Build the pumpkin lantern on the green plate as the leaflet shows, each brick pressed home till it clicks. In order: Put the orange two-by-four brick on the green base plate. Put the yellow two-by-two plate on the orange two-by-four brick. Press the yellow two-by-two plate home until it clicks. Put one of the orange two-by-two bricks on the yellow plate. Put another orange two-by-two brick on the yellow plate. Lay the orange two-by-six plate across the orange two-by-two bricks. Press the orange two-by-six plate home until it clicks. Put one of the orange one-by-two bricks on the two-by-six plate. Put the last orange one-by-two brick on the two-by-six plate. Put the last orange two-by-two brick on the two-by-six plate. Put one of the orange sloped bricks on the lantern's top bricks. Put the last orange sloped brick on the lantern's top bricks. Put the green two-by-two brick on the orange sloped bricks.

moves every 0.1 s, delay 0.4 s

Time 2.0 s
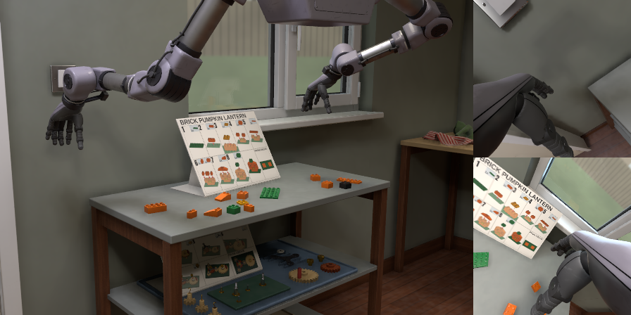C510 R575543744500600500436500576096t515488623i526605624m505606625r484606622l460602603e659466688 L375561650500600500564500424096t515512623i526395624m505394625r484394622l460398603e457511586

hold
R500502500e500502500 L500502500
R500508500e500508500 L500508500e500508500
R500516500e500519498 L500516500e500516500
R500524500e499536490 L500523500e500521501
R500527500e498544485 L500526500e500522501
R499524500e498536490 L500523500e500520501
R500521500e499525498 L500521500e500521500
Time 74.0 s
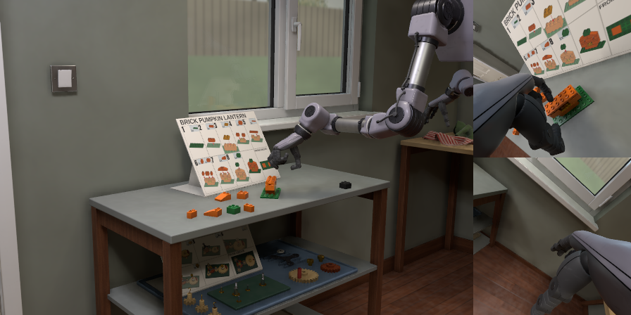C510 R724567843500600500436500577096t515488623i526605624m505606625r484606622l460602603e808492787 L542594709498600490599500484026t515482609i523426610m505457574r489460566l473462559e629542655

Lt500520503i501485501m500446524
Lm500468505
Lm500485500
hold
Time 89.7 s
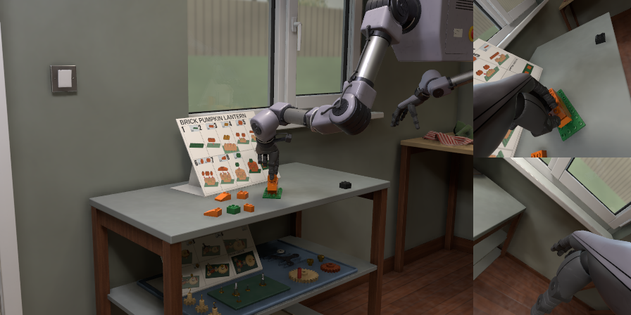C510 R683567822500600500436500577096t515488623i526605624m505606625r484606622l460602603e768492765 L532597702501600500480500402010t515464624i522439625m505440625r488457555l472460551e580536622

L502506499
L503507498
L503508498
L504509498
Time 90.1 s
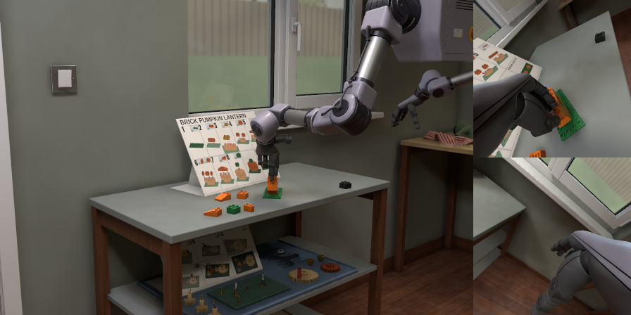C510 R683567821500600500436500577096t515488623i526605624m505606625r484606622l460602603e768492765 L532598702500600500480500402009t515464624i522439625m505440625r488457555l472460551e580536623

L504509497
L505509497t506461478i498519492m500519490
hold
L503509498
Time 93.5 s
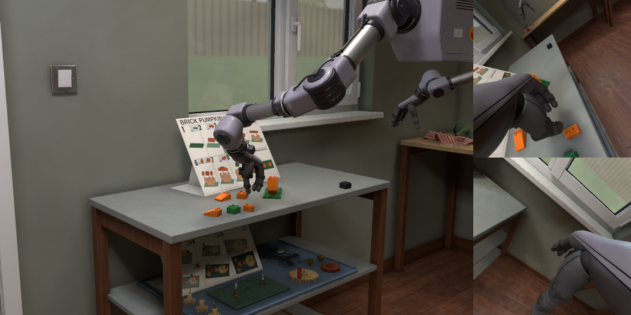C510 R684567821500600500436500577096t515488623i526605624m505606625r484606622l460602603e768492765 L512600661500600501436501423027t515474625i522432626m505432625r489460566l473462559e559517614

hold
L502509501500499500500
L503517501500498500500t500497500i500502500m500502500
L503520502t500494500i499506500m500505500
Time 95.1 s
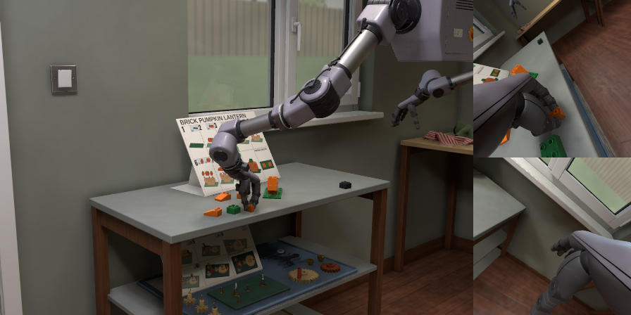C510 R684567821500600500436500577096t515488623i526605624m505606625r484606622l460602603e768492765 L510611658501600500434500425010t515465624i522440626m505440625r489460564l473462558e559524625

L503474508500497500500t504475490i499514495m500512495l500499498
L508472519500495500500t504476490m500511495r500499497l500499498
L512475532500492500500l500499498
L516479541501489500500t503477491
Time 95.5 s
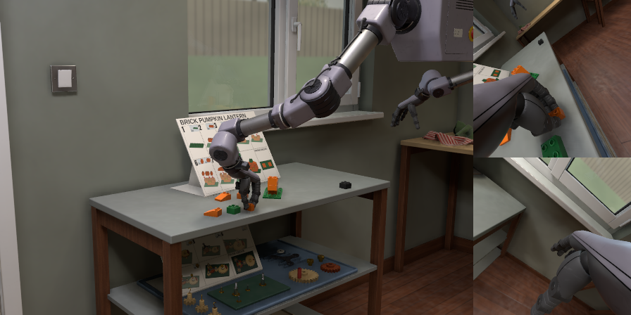C510 R684567822500600500436500577096t515488623i526605624m505606625r484606622l460602603e768492765 L510610658501600500434501425010t515465624i522441626m505440625r489460560l473462555e559523623

L518483545501488500500i499514495r500499499l500499499
L518486545501488499500
L517486547501488499500
L517487547501488500500t503478491i499513495m500510495r500499499l500499499
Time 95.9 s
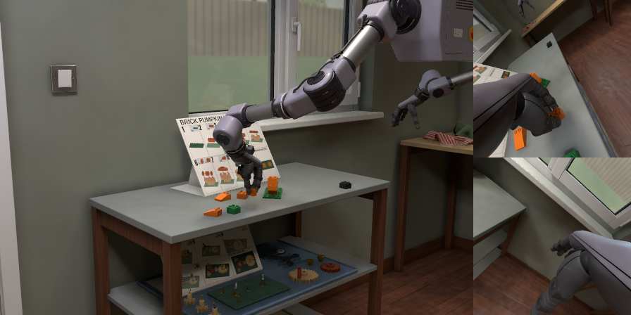C510 R683567821500600500436500577096t515488623i526605624m505606625r484606622l460602603e768491765 L513599666500600499440500420010t515465624i522440626m505440625r488459557l473461552e560518613

L518489548500487500500t503478492
L519491547500487500500
L518494547500488500500t503477491
L517498546500489500500
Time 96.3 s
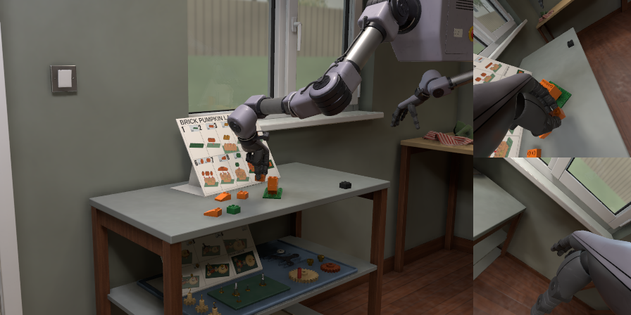C510 R684567821500600500436500577096t515488623i526605624m505606625r484606622l460602603e768492765 L521592685501600500455500411010t515465624i522440626m505440625r488458556l472461551e565522613

L516505544501489501500
L514511537500491501500
L510516522500494500500
L504516510500496500500
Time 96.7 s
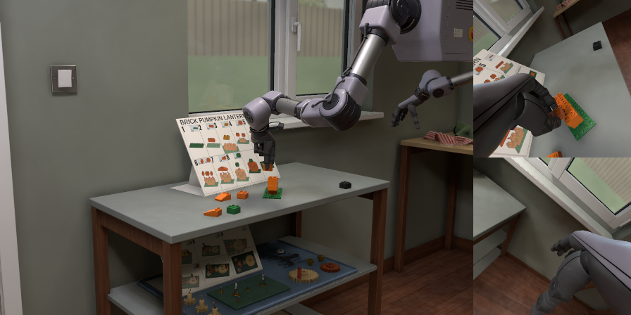C510 R684567821500600500436500577096t515488623i526605624m505606625r484606622l460602603e768492765 L529588706501600500472500404010t515466624i522441626m505441625r488457555l472460550e574534625

L501511502500497501500
hold
L500501500500500500500
hold
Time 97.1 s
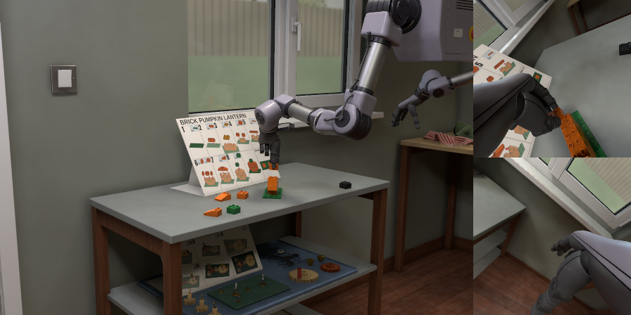C510 R684567822500600500436500577096t515488623i526605624m505606625r484606622l460602603e768492765 L535592721501600500486501401010t515466624i522441626m505440625r488457555l472460550e586544642

hold
hold
L500502500500502500500
L500505500500503500500
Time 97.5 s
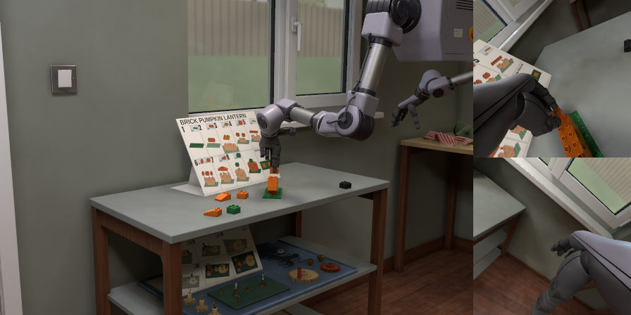C510 R684567821500600500436500577096t515488623i526605624m505606625r484606622l460602603e768492765 L535595722500600500488500401010t515466624i522441626m505440625r488457555l472460550e588544643

L500506500
L500505500
L500504500
L500503500t504472488i499516494m500513494r500500501
L500503500t506461479i498522490m500518491l500500501
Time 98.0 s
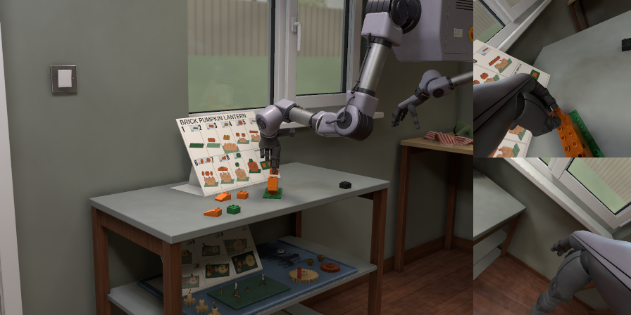C510 R684567821500600500436500577096t515488623i526605624m505606625r484606622l460602603e768492765 L535596722500600500486500401010t515466624i522441626m505440625r488457555l472460550e588544644

L501504500t507459478i498523490m500519490
L501504499t507459477i498524489
L502506499
L502507498
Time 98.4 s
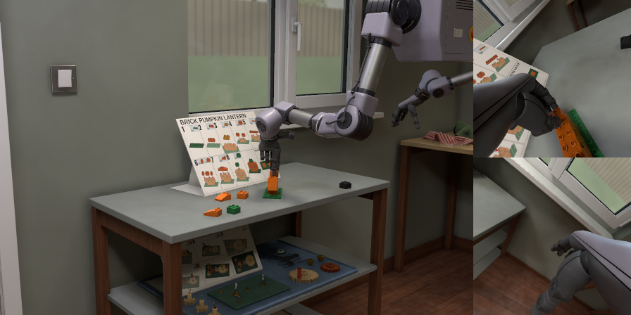C510 R684567821500600500436500577096t515488623i526605624m505606625r484606622l460602603e768492765 L535598722500600500485500401010t515466624i522441626m505441625r488457556l472460550e588544644

L503508498
L504509498
L504510497
L505510497
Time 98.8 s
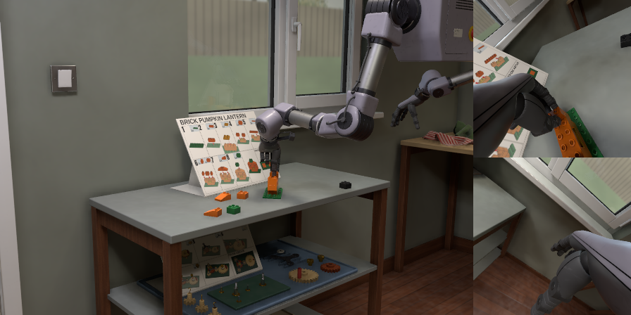C510 R683567821500600500436500577096t515488623i526605624m505606625r484606622l460602603e768492765 L535599722500600501485501401009t515465624i522441626m505441625r488457556l472460551e588545644

L505510496
L504510497
L503510499
L503510498
L504510497
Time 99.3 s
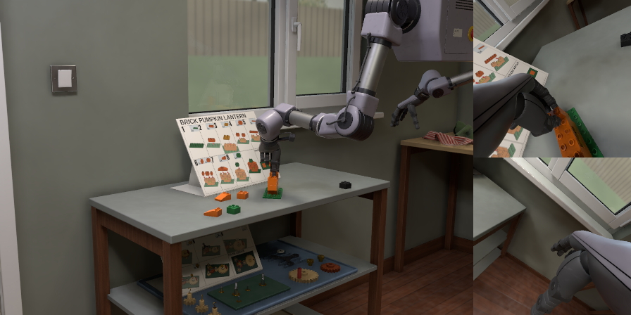C510 R683567822500600500436500577096t515488623i526605624m505606625r484606622l460602603e768492765 L535599722500600501485501401009t515465624i522441626m505441625r488457556l472460551e589545644

hold
hold
L503508498
L502505499t504468485i499518493m500515493
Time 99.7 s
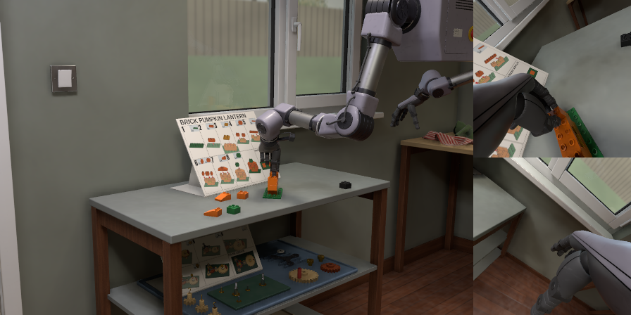C510 R683567821500600500436500577096t515488623i526605624m505606625r484606622l460602603e768492765 L535599722500600501485501401009t515465624i522441626m505441625r488457556l472460551e588545644

L501503500t501488496i499506498m500505498
L501501500t500501500i500499500m500499500
L501501500
L500501500i500499500m500499500
Lt500500499i500499500
L500499500t500502500i500497500m500497500
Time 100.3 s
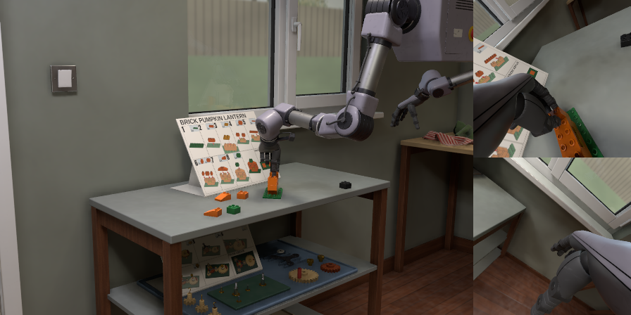C510 R683567821500600500436500577096t515488623i526605624m505606625r484606622l460602603e768492765 L535599722500600501485501401010t515466624i522441626m505441625r488457556l472460551e588545644

L501490500t500506500i501494500m500493500r500501503l500501502
L499480500500499500500t500503500i500498500m500497500r500502504l500502504
L492481500500493500500t500504500i500497500m500496500r500501505l500501504
L485487501500486500500t500505500i500495499m500494500r500501505l500501504
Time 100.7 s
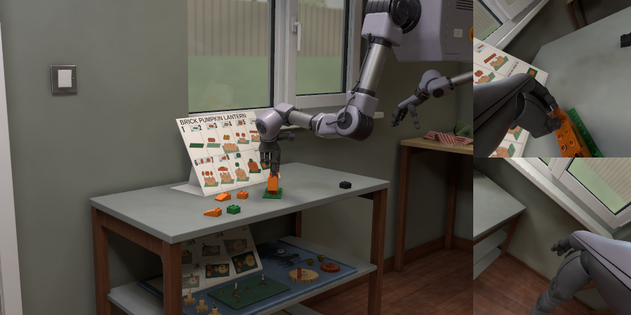C510 R683567821500600500436500577096t515488623i526605624m505606625r484606622l460602603e768491765 L535599722500600500485500401015t515468624i522438626m505439625r488457556l472460551e588545645

L480494500500483500500t500508500i501492499m500491500r500501505l500501504
L478499498500481500500t500508500i501492500m500491500
L478503495500480500500m500496500
L480504494500481501500r500500501l500500501
